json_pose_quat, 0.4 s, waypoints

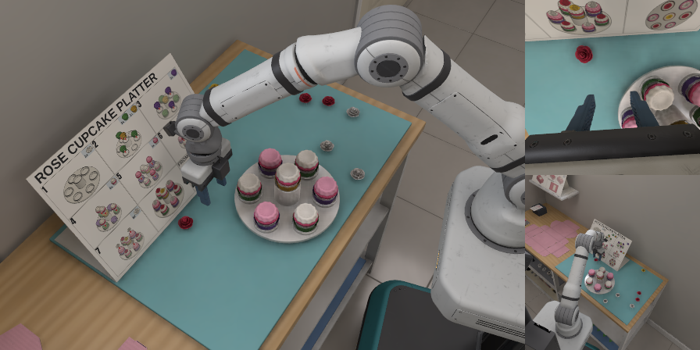R 660 121 124, -5 0 -100, -22 -97 1, 50. Camera 325 736 1096, 20 -56 -80, -95 -32 -1
{"arm": {"position": [0.660, 0.121, 0.124], "rotation": [0.003, 0.993, -0.113, -0.026], "gripper": 0.050}}

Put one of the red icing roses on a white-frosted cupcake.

{"arm": {"position": [0.721, 0.158, 0.081], "rotation": [0.006, 0.994, -0.105, -0.001]}}
